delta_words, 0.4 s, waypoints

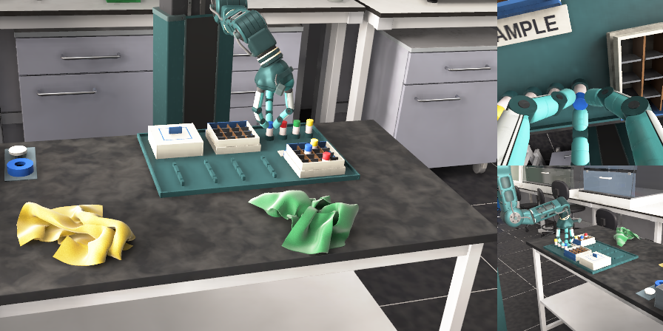R 101 679 1592, 0 100 0, -92 0 40, 14, tips 0 -15 152, 13 7 152, -13 8 152. Base. Camera 1584, 3 45 89, 100 -7 0

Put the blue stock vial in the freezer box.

R left 1 up 37 close 14t500508496i489494494m511494494 B500500500
